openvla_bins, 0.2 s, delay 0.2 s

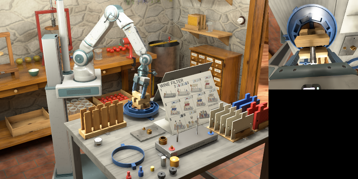R 25 29 1964, -21 95 21, 54 29 -79, 93. Base. Camera 882, -2 -93 -37

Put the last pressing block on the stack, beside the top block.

128 129 128 128 128 128 193 128 128 128
